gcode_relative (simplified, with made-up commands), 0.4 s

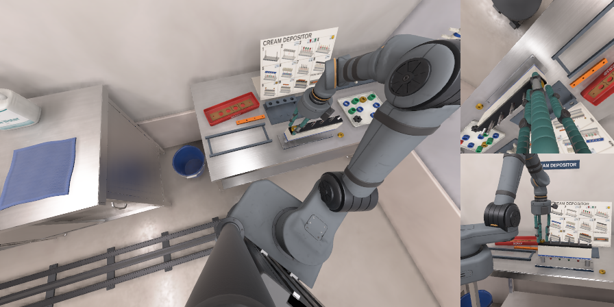R 463 173 146, 0 0 -100, -77 64 0, 38. Base. Camera -14 202 765, 29 21 -93, 59 -81 0

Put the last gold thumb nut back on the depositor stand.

G91 G1 X7.6 Y-7.5 Z55.4 A0.1 B-0.1 C5.0 S44.1
